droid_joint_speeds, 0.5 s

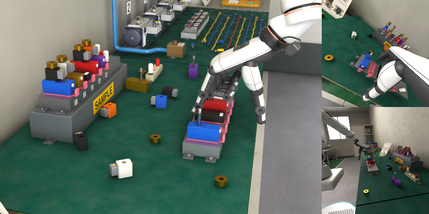R joints -39 -14 138 -55 38 61, 442 222 83, 2 -1 -100, 100 3 2, 96, tips 22 -15 175, 23 145 178, 9 60 109, -14 57 94, -30 55 85. Torso joints 396. Base. Camera 350 1157 517, 24 -88 -41, -96 -27 2

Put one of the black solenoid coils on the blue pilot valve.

[0.00, -0.04, -0.03, 0.06, 0.06, -0.10, 0.39, 0.000, 0.028, 0.003, -0.002, -0.023, 0.004, -0.001, 0.002, -0.003, 0.000, 0.000, 0.000, 0.000, 0.000, 0.000, 0.000, 0.000, 0.000, 0.000]
